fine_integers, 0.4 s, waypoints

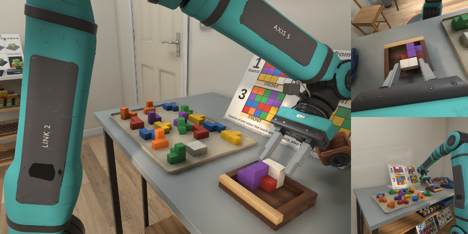R 436 -327 56, -68 18 -71, 26 97 0, 49. Camera -19 -463 321, 68 64 -35, 68 -73 0
43644,-32671,5641,-3062,-23399,-1283,4950

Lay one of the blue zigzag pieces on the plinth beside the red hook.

45904,-31046,8205,-3123,-23691,-1197,4950
